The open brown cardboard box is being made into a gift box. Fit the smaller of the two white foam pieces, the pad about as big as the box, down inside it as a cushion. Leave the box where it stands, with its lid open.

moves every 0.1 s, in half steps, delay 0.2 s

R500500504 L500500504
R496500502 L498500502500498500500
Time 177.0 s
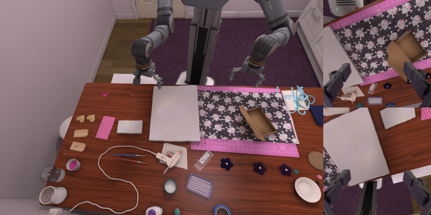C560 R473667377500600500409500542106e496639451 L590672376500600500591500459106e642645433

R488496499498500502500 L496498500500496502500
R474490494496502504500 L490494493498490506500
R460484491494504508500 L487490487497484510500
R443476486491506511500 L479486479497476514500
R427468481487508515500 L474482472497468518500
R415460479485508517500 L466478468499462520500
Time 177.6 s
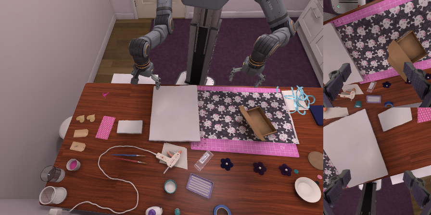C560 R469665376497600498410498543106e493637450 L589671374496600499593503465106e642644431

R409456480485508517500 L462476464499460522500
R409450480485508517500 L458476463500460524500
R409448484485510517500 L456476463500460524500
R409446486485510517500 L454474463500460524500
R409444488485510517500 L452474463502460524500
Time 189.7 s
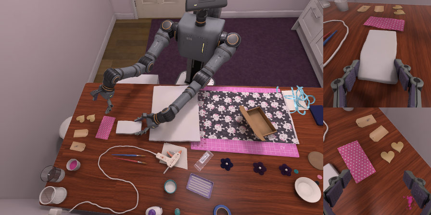C560 R394707373447578467431483570106e460707450 L445735348414550491490500599074e549710414

R504440502e500436496 L506438504e500446498
R504442502e500438496 L504442504e500442498
R502448500e500442496 L504450502e500444498
R502456500e500448498 L502456502e500446498
R502460500e500452498 L504460502e500450498
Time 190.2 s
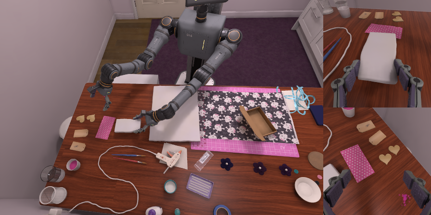C560 R394697373447578467431483570106e460697450 L445724348414550491490500599074e549701415

R504460502e500452498 L504458504e500450498
R504456502e500450498 L504456504e500448498
R504456502e500450498 L504456502e500448498
R504464502e502456500 L504466502e500450498
Re502468500 L504480502e502460498
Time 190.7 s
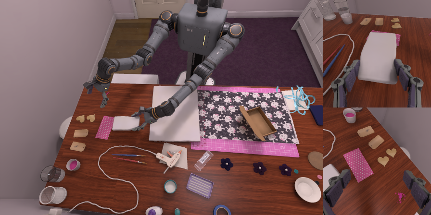C560 R394687373447578467431483570106e460687450 L445715348414550491490500599074e549692415

Le504472498
hold
hold
R502500502
hold
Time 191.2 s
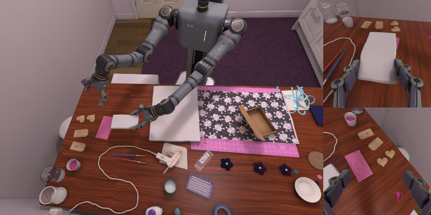C560 R394684373447578467431483570106e460684450 L445712348414550491490500599074e549687414

R502498502
R502496502e500488498 L506496504e500490498
R504488502e500482498 L506490504e500484498
R504480502e500474498 L506480504e500474498
R504470502e500464498 L504470504e500464498
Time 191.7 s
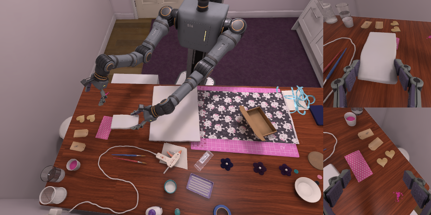C560 R394683373447578467431483570106e460684450 L445711348414550491490500599074e549687415

R504462502e500456498 L504460502e500454496
R504454502e500448496 L504454502e500450496
R504446502e500442496 L504446502e500446496
R502446502e500442496 L504446504e500448498
R502452502e500446496 L504452504e500448498
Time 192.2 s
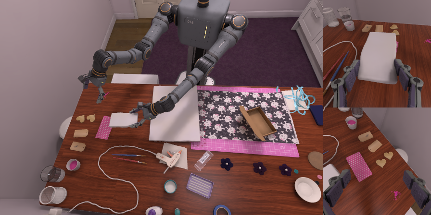C560 R394675373447578467431483570106e460676450 L445703348414550491490500599074e549680415

R502456502e500448498 L504456504e500450498
R504460500e502450498 L504460504e500450498
R504456500e502448498 L506456502e500448498
R504456502e502448498 L506456504e500446498
R504452502e500446498 L506452502e500442496
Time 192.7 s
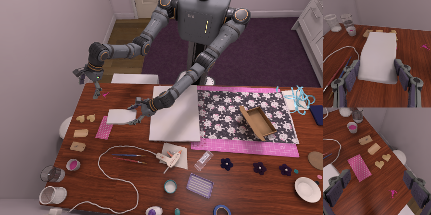C560 R394665372447578467431483570106e460666450 L445693348414550491490500599074e549671415

R504454502e500446498 L504454504e500444496
R504454502e500446498 L504454502e500444496
R504456502e500448498 L504458504e500446498
R502452502e500444498 L504452504e500444498
R502452502e500444498 L506452504e500444498
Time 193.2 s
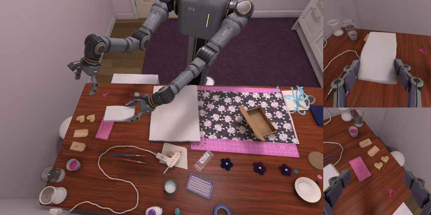C560 R394655373447578467431483570106e460656450 L445683348414550491490500599074e549661415

R502450502e500442498 L506448504e500442496
R504450502e500444498 L506450502e500442496
R504454502e502446498 L504454502e500444496
R504458502e502450498 L504458502e500446496
R504460502e502452498 L504460504e500448496
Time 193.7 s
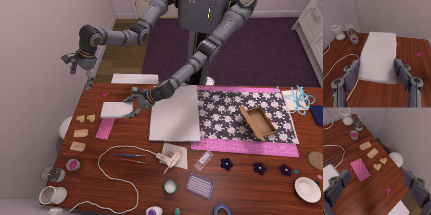C560 R394645373447578467431483570106e460646450 L445672348414550491490500599074e549650415

R504458502e500448498 L506456504e500448498
R504454502e500444498 L506452504e500446498
R504454502e500444498 L506454504e500444496
R504452502e500444498 L506454504e500442496
R504452502e500444498 L504454504e500442496
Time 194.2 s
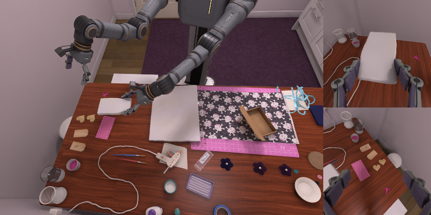C560 R394635373447578467431483570106e460637450 L445663348414550491490500599074e549641415

R504452502e500444498 L504452502e500442496
R504456502e500446498 L504454504e500444496
R504456502e500446498 L506454504e500444496
R504452502e500442498 L506450504e500442496
R504450502e500442498 L506450504e500442496
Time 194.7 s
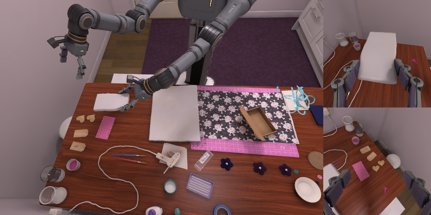C560 R394626373447578467431483570106e460627450 L445653348414550491490500599074e549631415

R504452502e500442496 L506452504e500442496
R504452502e500442498 L506452504e500442496
R504450502e500442498 L506452504e500440496
R504450502e500442498 L506450502e500438496
R504450502e500442498 L506450504e500440496
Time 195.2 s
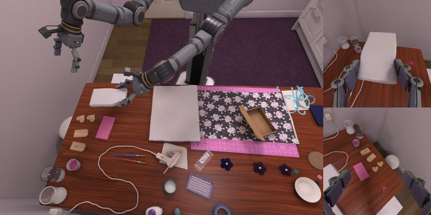C560 R394615372447578467431483570106e460616450 L445643348414550491490500599074e549621415

R504452502e500442498 L506450504e500440496
R504452502e500442498 L506450504e500440496
R504450502e500442498 L504450504e500438496
R504452502e500442496 L504452504e500440496
R504454502e500444498 L506454504e500442496
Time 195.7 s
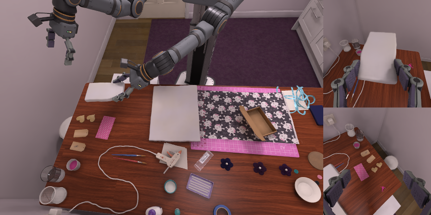C560 R394605372447578467431483570106e460606450 L445632348414550491490500599074e549610415

R504456502e500446498 L506456504e500442496
R504458502e502448498 L506460504e500442496
R504464502e502454500 L506466504e500444496
R504474502e502462500 L506472504e500454496
R504484502e500474498 L506482504e500466498
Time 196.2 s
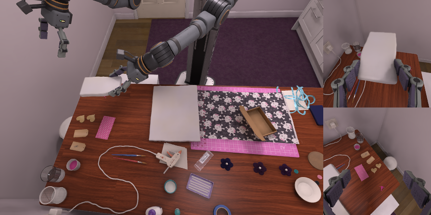C560 R394595372447578466431483570106e460596450 L445623348414550491490500599074e549600415

Le500478496
hold
L506498502
hold
hold
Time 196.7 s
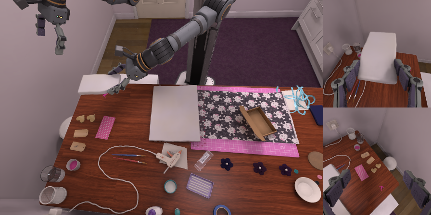C560 R394593372447578467431483570106e460594450 L445621348414550491490500599074e549597415

hold
L510498497500496504500
L517496487500494506500
L530496468497488512500
L543496451497484516500
L562496432494478524500
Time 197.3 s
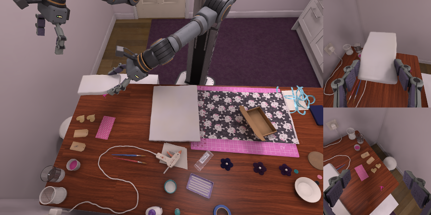C560 R394593372447578467431483570106e460594450 L446621346413548489488500599074e550599415

L577494419492472528500
L592496412492468532500
L600498410490466531500
R504500504 L610502415490464529500
L615504421490464529500
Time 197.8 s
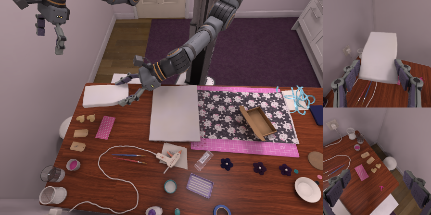C560 R394593372447578467431483570106e460594450 L460620330410531471470501595074e559611415

L621508431490464527500
L626512438490464525500
L630514446491464523500
L633518454491464523500
L633522464491466521500
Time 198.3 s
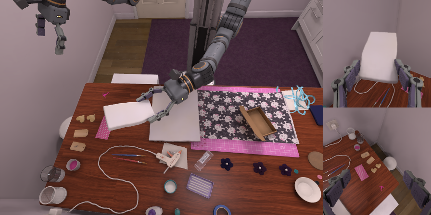C560 R394593372447578467431483570106e460594451 L484621314416511447446498584074e571624417

L634526472493466520500
L633532480495466518500
L633538486497464518500
L633544494499464514500
L632548498503464512500
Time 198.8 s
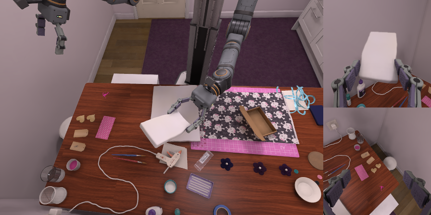C560 R394593372447578467431483570106e460594450 L512626307431496427428493569074e585635424

L630554506505466510500
L625560512507468510500
L623566518507468508500
L621568524509468509500
L618572529512468507500
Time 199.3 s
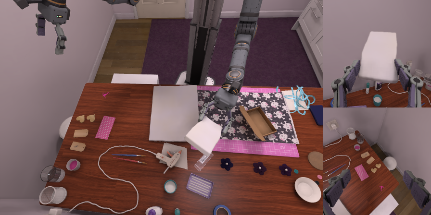C560 R394593372447578467431483570106e460594450 L540637307452494413414485549074e599642434

L616574533512468507500
L614576539514468505500
L612576543516470503500
L611576549518470503500
L609576551518470501500
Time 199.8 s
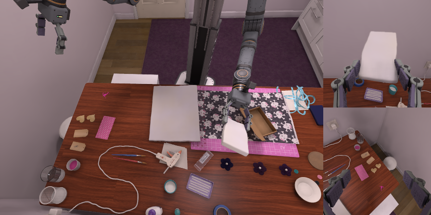C560 R394593372447578467431483570106e460594450 L565652313473500404406477527074e612644445

L607576557520470501500
L607576559520472499500
L602578565522472499500
L600578566524474498500
L596582572526474496500
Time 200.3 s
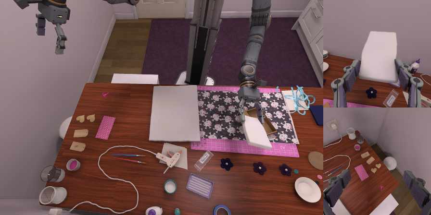C560 R394593372447578467431483570106e460594450 L588667324493514401403474504074e624643456

L592582574526476496500
L587584578526476496500
L583586579528476494500
L581588583528476494500
L577588583528478494500
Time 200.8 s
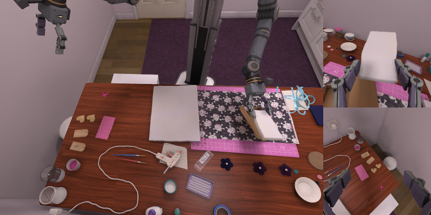C560 R394593372447578467431483570106e460594450 L607684340510532406404478482074e633640465

L573590587528478494500
L567588584526480494500
L559582580524482494500
L550570569520484493500
L537554554516488495500
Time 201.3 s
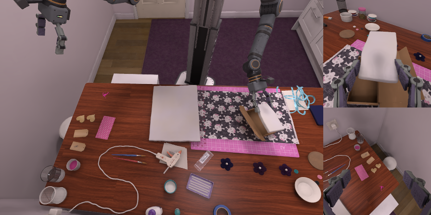C560 R395593372447578467431483570106e460594450 L623702357526549417408488464074e637638472

L526540540512490497500
L513524523
hold
L502504504
hold
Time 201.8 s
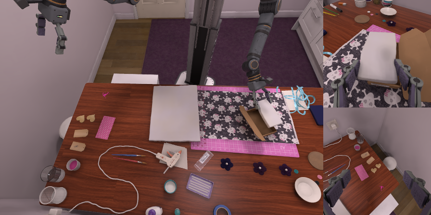C560 R394593372447578467431483570106e460593450 L630712366534556425410495456074e636638474

hold
hold
hold
L496502502
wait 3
L500500500
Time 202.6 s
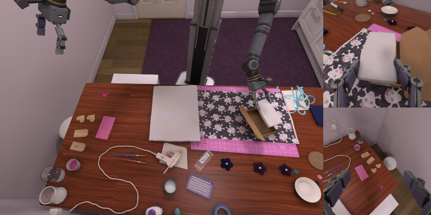C560 R395593372447578467431483570106e460593450 L629712367534557425411495456074e635638474

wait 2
L498504500502500500500
L494506496
L487512489506500502500
L481516483510502503500
L477520479512502505500
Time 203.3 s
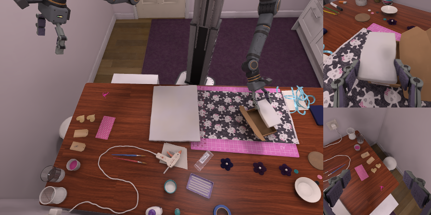C560 R395593372447578467431483570106e460593450 L629713366534557425411495456074e634639473

L479524477514502505500
L487528479516500507500
L493528484516500507500
L499528488516500505500
L503526490514500505500
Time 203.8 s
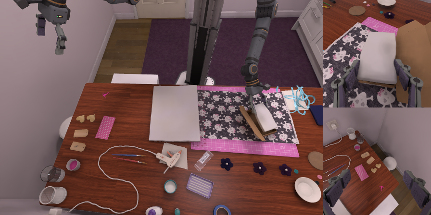C560 R394593372447578467431483570106e460594450 L625717361531565431410496456074e631641467

L503522490514500505500
L502518492512500505500
L502516494
L502512496506500502504
L502506498
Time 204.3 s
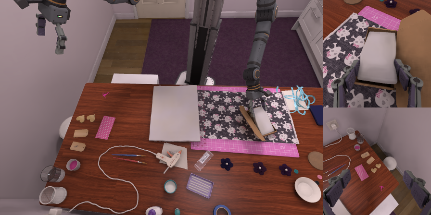C560 R395593372447578467431483570106e460594450 L625722359529573438411498455074e630642462

L502500502502500500511
L500496502
L500494502500500500510
L500496502
hold
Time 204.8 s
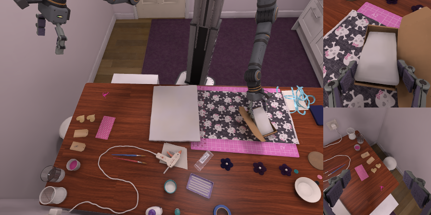C560 R395593372447578467431483570106e460594450 L625723358529574439410498455086e630641461

hold
hold
L502490504498500498500
L502476506494500498500
L505452510490500495500
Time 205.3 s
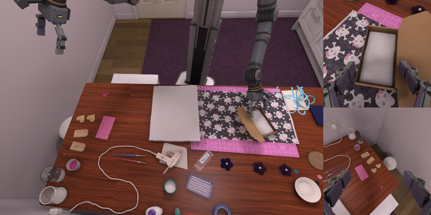C560 R394593372447578467431483570106e460594450 L625722358529574439411498455092e630641461

L507432514486500493500
L509414519483500491500
L509408519481500491500
L509420517482500493500
L507440512486500493500
